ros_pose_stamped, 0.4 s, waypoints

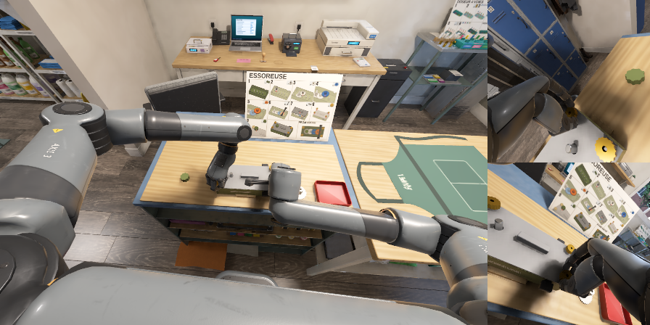R 454 -67 85, 0 -1 -100, 99 -14 0, 18, tips 17 28 124, 25 62 125, 6 62 124, -13 40 66. L 445 136 84, 0 0 -100, 94 -34 0, 18, tips 17 -28 123, 25 -63 124, 6 -63 125, -13 -40 65. Base. Head 6 53. Camera 124 8 643, 60 6 -80, 10 -99 0
right_pose: {position: {x: 0.4542, y: -0.0671, z: 0.0848}, orientation: {x: 0.754, y: 0.656, z: -0.001, w: 0.004}}
right_gripper: {position: 0.0177}
right_thumb: {thumb_x: 0.0168, thumb_y: 0.0278, thumb_z: 0.1237}
right_index: {index_x: 0.0249, index_y: 0.0622, index_z: 0.1251}
right_middle: {middle_x: 0.0056, middle_y: 0.0619, middle_z: 0.1243}
right_ring: {ring_x: -0.0131, ring_y: 0.0400, ring_z: 0.0656}
left_pose: {position: {x: 0.4446, y: 0.1356, z: 0.0841}, orientation: {x: -0.820, y: -0.573, z: -0.002, w: 0.000}}
left_gripper: {position: 0.0183}
left_thumb: {thumb_x: 0.0167, thumb_y: -0.0279, thumb_z: 0.1232}
left_index: {index_x: 0.0249, index_y: -0.0625, index_z: 0.1244}
left_middle: {middle_x: 0.0056, middle_y: -0.0628, middle_z: 0.1246}
left_ring: {ring_x: -0.0131, ring_y: -0.0402, ring_z: 0.0650}
base: {forward: 0.0000, left: 0.0000, turn_left: 0.000}
head: {pan: 0.105, tilt: 0.927}

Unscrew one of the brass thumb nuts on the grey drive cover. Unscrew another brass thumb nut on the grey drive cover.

right_pose: {position: {x: 0.4516, y: -0.0680, z: 0.0846}, orientation: {x: 0.473, y: 0.881, z: 0.000, w: 0.000}}
right_gripper: {position: 0.0020}
right_thumb: {thumb_x: 0.0178, thumb_y: 0.0445, thumb_z: 0.1197}
right_index: {index_x: 0.0239, index_y: 0.0531, index_z: 0.1222}
right_middle: {middle_x: 0.0056, middle_y: 0.0549, middle_z: 0.1214}
right_ring: {ring_x: -0.0131, ring_y: 0.0400, ring_z: 0.0613}
left_pose: {position: {x: 0.4442, y: 0.1356, z: 0.0840}, orientation: {x: -0.566, y: -0.825, z: 0.000, w: -0.002}}
left_gripper: {position: 0.0033}
left_thumb: {thumb_x: 0.0175, thumb_y: -0.0380, thumb_z: 0.1203}
left_index: {index_x: 0.0249, index_y: -0.0562, index_z: 0.1231}
left_middle: {middle_x: 0.0056, middle_y: -0.0564, middle_z: 0.1227}
left_ring: {ring_x: -0.0132, ring_y: -0.0402, ring_z: 0.0611}
